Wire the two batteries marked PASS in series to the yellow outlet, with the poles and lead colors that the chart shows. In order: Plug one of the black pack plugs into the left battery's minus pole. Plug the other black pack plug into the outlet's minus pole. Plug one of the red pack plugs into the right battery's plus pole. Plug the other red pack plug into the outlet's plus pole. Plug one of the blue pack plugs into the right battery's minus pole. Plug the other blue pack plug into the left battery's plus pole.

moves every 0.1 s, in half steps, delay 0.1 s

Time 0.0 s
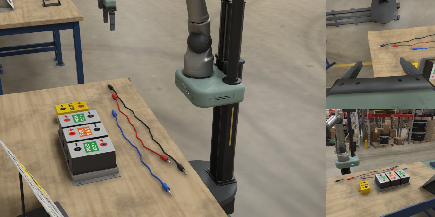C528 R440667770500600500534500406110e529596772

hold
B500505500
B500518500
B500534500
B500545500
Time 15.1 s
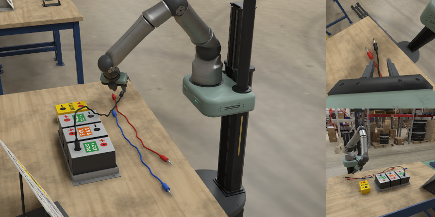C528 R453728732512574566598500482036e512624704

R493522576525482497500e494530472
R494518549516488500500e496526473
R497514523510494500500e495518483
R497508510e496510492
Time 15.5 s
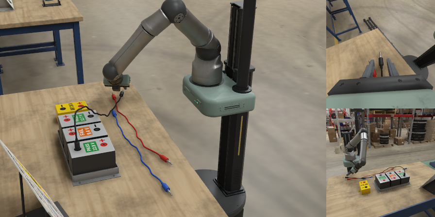C528 R453733744507565576600500491036e511629699

hold
hold
R500502500500500500495
R501510506
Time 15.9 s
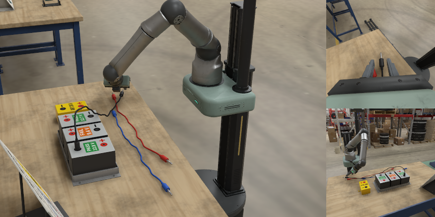C528 R452733744507564576600500492031e511630699

R503520513
R502530517
R502534517500498500500
R503530513
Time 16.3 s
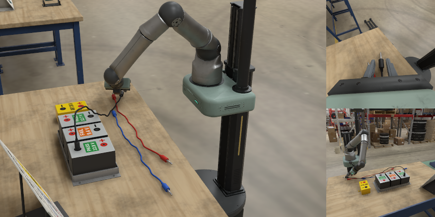C528 R453739747506564576600500492031e508633698

R502520507
R500514503
R502508501
hold
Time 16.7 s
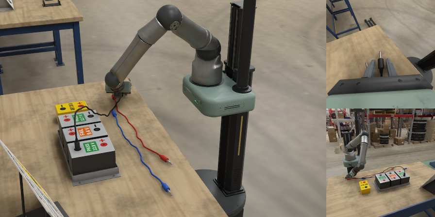C528 R453742748506564576600500492031e507635697

R500500500
R500500500500500500470
hold
R500500500
hold
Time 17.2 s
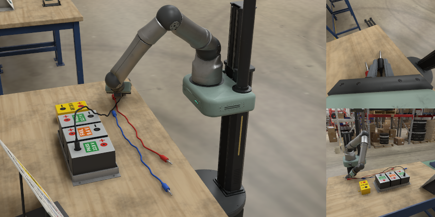C528 R453742748506564576600500492017e507635697

hold
hold
R497490500
R494476501
R490454502
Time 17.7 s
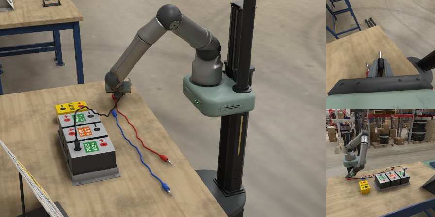C528 R453740748506564576600500492017e508633698

R482436503499500502500
R460420509493502502500
R439412515487502500500
R424416521482504501500e485464560
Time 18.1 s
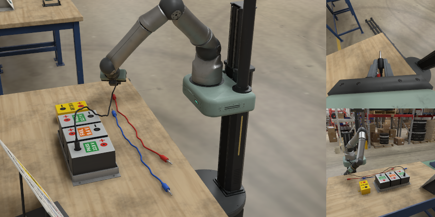C528 R444723750506568573600500492017e509624707

R415422519475506503500e477474561
R408430516468508505500
R405436513464512507500
R403446506457520509500
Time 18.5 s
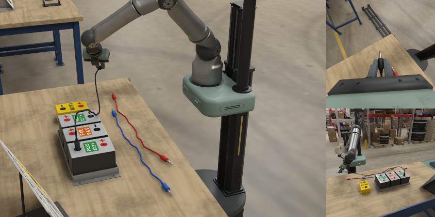C528 R424707754509583554599500485017e501620721

R403454496450524511500
R414466489446528516500
R424476480447532519500
R431484470448534523500
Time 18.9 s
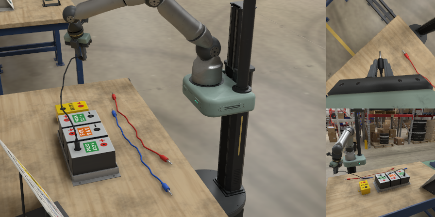C528 R405699751506598517593500464017e490623736

R436492464450536524500
R437496460453538526500
R431500455456540529500
R426502448459542531500e498500509
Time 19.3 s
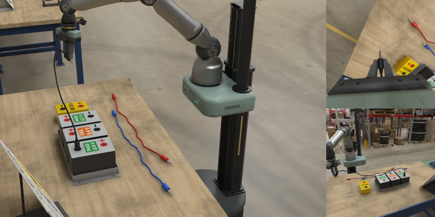C528 R391697743487598483580500439017e487623745

R418506442462542534500e497504497
R409510432470544535500
R406512422474544533500
R422516406481540531500
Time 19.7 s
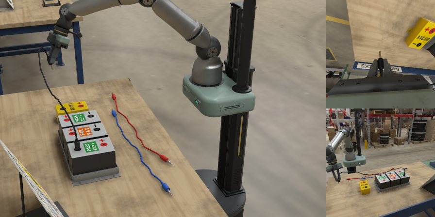C528 R371698729456585470556500417017e485626742

R451520399484536526500
R501520393491524518500
R547522397495514509500
R578520406
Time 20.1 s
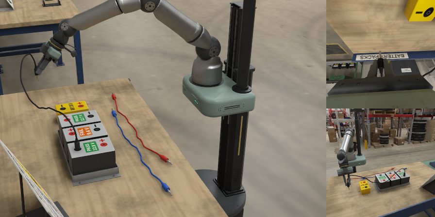C528 R370702707440575474540500408017e490625730

R592524417500500500500e561464456
R596530428503496497500e556468465
R592538433503496497500e547476476
R570546448501496496500e527490483
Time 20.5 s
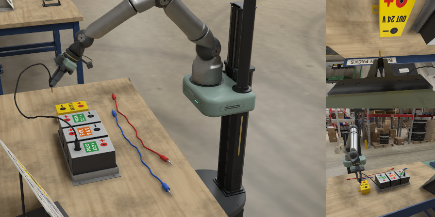C528 R390708691440576474541500409017e502618723

R547550461
R523540478
R509526489
R503514497
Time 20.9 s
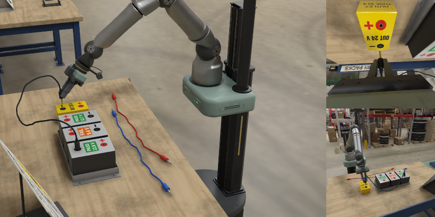C528 R396716685442577473542500409017e502619721

hold
hold
hold
hold
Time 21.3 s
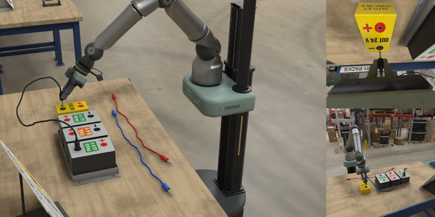C528 R397717685442577473542500409017e502619721

hold
hold
hold
R500508500
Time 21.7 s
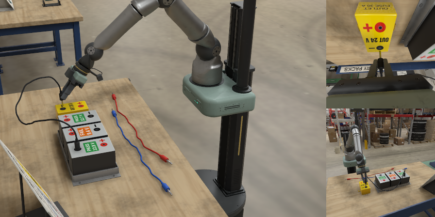C528 R397717685442577473542500409017e502619722

R501516498
R501520498
R501522498
R500528500
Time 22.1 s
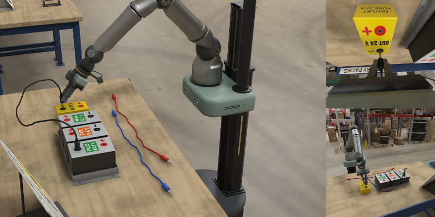C528 R397721685441576473542500409017e499621723

R500534500
R502536501
R500540500
R500538500
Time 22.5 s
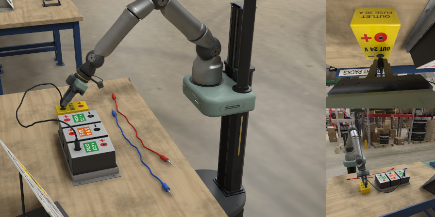C528 R397726685441576473542500409017e494623726

R500528500
R500512500
R500502500
R500498500
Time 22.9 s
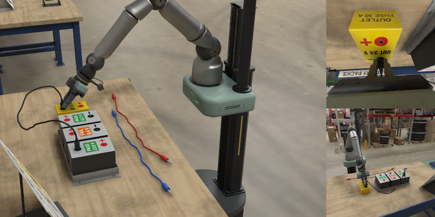C528 R397727685441576473542500409017e494623726

R500494500
hold
hold
hold
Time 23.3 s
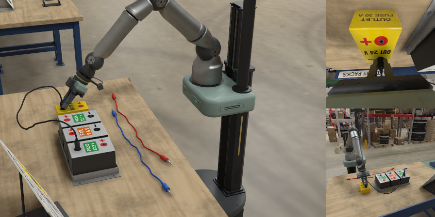C528 R397727685442577473542500409017e495623725

hold
R500500500
hold
hold
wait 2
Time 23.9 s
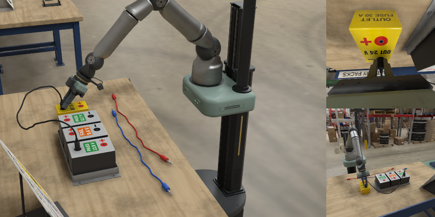C528 R397727685442577473542500409017e495623725

hold
hold
hold
R500500500500500500519
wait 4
R507490503
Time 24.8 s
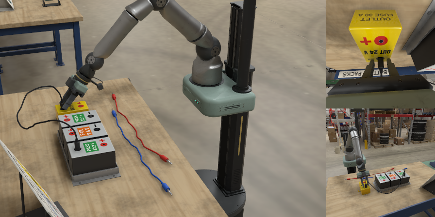C528 R396727685442577473542500409036e495623725

R518474507
R533464504503504497500
R546464494505508491500e568478444
R556464481505512484500e579486430
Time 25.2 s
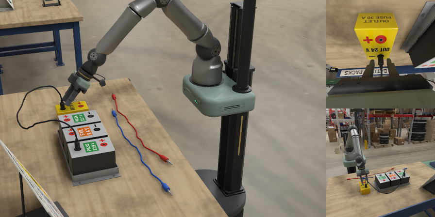C528 R402722686443578475540500408036e504618720

R564468475506520477500e582498420
R573472461510526472500e580508420
R583476451512532466500
R593482442510536459500
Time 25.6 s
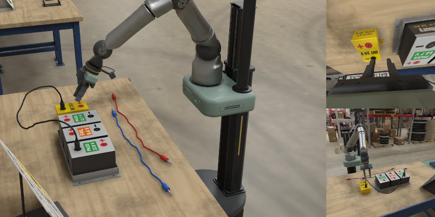C528 R417715679455588487525499403036e521619704

R601490432508538455500
R603498429505540453500
R606506426500540452500
R605512423496540453500
